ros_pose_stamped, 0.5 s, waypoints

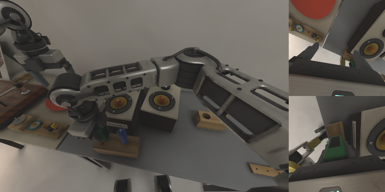R 293 140 901, 0 0 -100, 98 -22 0, 42. L 460 300 1014, 0 0 -100, 0 -100 0, 110. Base. Head -5 45. Camera 121 -7 1251, 70 -6 -71, -9 -100 0
right_pose: {position: {x: 0.2928, y: 0.1399, z: 0.9014}, orientation: {x: 0.781, y: 0.624, z: 0.000, w: 0.002}}
right_gripper: {position: 0.0418}
left_pose: {position: {x: 0.4604, y: 0.2998, z: 1.0143}, orientation: {x: 1.000, y: 0.000, z: 0.000, w: 0.000}}
left_gripper: {position: 0.1100}
base: {forward: 0.0000, left: 0.0000, turn_left: 0.000}
head: {pan: -0.088, tilt: 0.786}

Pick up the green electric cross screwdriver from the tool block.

right_pose: {position: {x: 0.2946, y: 0.1354, z: 0.9900}, orientation: {x: 0.781, y: 0.624, z: -0.001, w: 0.001}}
right_gripper: {position: 0.0319}
left_pose: {position: {x: 0.4603, y: 0.2995, z: 1.0144}, orientation: {x: 1.000, y: 0.000, z: 0.000, w: 0.000}}
base: {forward: -0.0001, left: 0.0000, turn_left: 0.000}
head: {pan: -0.089, tilt: 0.785}
